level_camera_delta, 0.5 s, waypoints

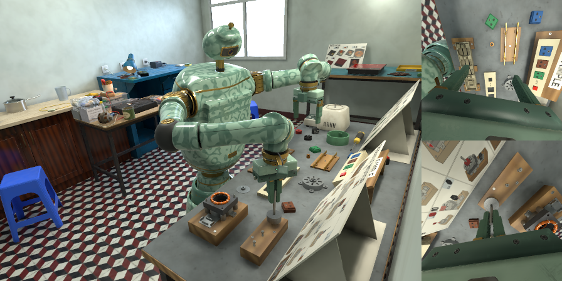R 142 460 633, -1 100 -1, -98 -1 -22, 7. L 367 376 1048, 1 100 0, 58 0 -82, 96. Base. Camera 581, -3 39 92, 100 8 0

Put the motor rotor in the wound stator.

R456418517500500500493 L500500500
